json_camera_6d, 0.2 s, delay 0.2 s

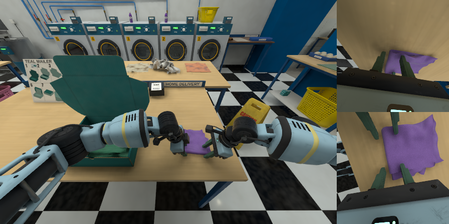R 177 184 528, -39 60 70, 9 -73 67, 40. L 76 178 536, 38 65 66, 9 -74 67, 40. Base. Head 0 42. Camera 513, 0 -74 -67
{"right": {"position": [0.177, 0.184, 0.528], "rotation": [-0.917, -0.324, -0.235, 0.087, -0.734, 0.674], "gripper": 0.040}, "left": {"position": [0.076, 0.178, 0.536], "rotation": [-0.923, 0.195, 0.332, 0.086, -0.735, 0.672], "gripper": 0.040}, "base": [0.000, 0.000, 0.000], "head": [-0.001, 0.734]}

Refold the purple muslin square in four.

{"right": {"position": [0.176, 0.186, 0.529], "rotation": [-0.917, -0.323, -0.235, 0.086, -0.735, 0.673], "gripper": 0.040}, "left": {"position": [0.076, 0.179, 0.538], "rotation": [-0.923, 0.195, 0.332, 0.086, -0.736, 0.672], "gripper": 0.040}, "base": [0.000, 0.000, 0.000], "head": [-0.002, 0.733]}
